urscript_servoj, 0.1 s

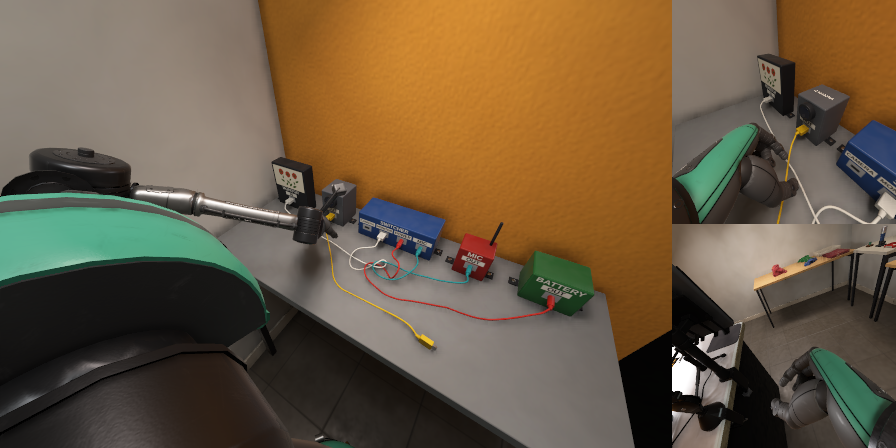R joints 37 22 -10 95 -20 -97 123, 611 -402 240, 77 -13 -63, -28 -95 -15, 10, tips 15 29 124, 15 65 125, 7 44 74, -10 40 66, -21 39 60. L joints 43 88 -71 120 19 -67 152, 448 450 88, 56 -9 -83, -15 -99 0, 18, tips 15 -24 125, 16 -70 126, 6 -44 74, -10 -40 66, -22 -39 59. Torso joints 326. Base. Head 43 38. Camera 85 60 553, 55 54 -64, 69 -73 -3
servoj([0.6525, 0.3888, -0.1789, 1.6614, -0.3567, -1.6871, 2.1400]) # right
rq_move(229) # right
set_thumb([0.015, 0.029, 0.124]) # right
set_index([0.015, 0.065, 0.125]) # right
set_middle([0.007, 0.044, 0.074]) # right
set_ring([-0.010, 0.040, 0.066]) # right
set_little([-0.021, 0.039, 0.060]) # right
servoj([0.7591, 1.5421, -1.2326, 2.0960, 0.3348, -1.1623, 2.6533]) # left
rq_move(207) # left
set_thumb([0.015, -0.024, 0.125]) # left
set_index([0.016, -0.070, 0.126]) # left
set_middle([0.006, -0.044, 0.074]) # left
set_ring([-0.010, -0.040, 0.066]) # left
set_little([-0.022, -0.039, 0.059]) # left
set_torso([0.326])
set_base([0.000, 0.000, 0.0000])
set_head([0.7561, 0.6554])

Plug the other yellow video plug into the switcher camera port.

rq_move(228) # right
set_thumb([0.016, 0.029, 0.124]) # right
set_index([0.015, 0.064, 0.125]) # right
servoj([0.7358, 1.5890, -1.2445, 2.1686, 0.2790, -1.0589, 2.6020]) # left
rq_move(208) # left
set_index([0.015, -0.070, 0.126]) # left
set_ring([-0.010, -0.040, 0.065]) # left
set_little([-0.021, -0.039, 0.059]) # left
set_base([0.000, 0.000, 0.0001])
